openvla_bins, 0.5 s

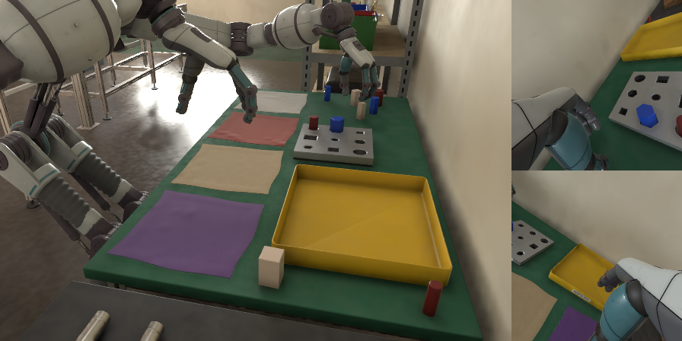R -82 -124 806, 0 88 47, 97 10 -20, 119, tips 21 -13 152, 30 130 154, 6 130 155. L 320 -252 1295, -1 88 47, -66 -35 66, 46, tips 21 -25 153, 30 -91 155, 6 -91 155. Base. Camera 1303, 0 -88 -47

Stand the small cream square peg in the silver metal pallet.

128 128 128 128 128 128 255 128 128 128 128 128 128 128 128 128 159 111 173 127 144 135 99 128 128 128 128 128 128 128 128 128 128 128 128
